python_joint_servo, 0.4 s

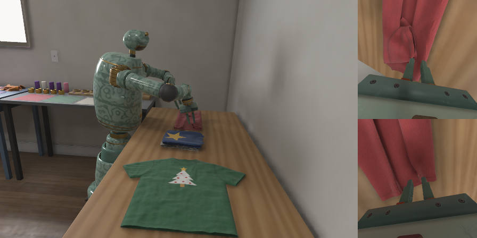R joints 93 29 -94 108 95 -98 23, 505 -88 48, 26 1 -97, 97 -2 26, 22. L joints 79 60 -86 143 79 -103 25, 412 215 60, 41 -1 -91, -91 0 -41, 18. Torso joints 250. Base. Camera 487 -1478 501, -4 95 -30, 100 6 5
right.servo_j([1.621, 0.501, -1.647, 1.892, 1.662, -1.715, 0.407])
right.gripper.move(0.022)
left.servo_j([1.380, 1.054, -1.498, 2.491, 1.382, -1.803, 0.444])
left.gripper.move(0.018)
torso.move(0.250)
base.move(0.000, 0.000, 0.000)

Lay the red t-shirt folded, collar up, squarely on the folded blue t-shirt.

right.servo_j([1.681, 0.487, -1.634, 1.867, 1.823, -1.760, 0.394])
right.gripper.move(0.026)
left.servo_j([1.471, 1.040, -1.471, 2.451, 1.623, -1.843, 0.419])
left.gripper.move(0.022)
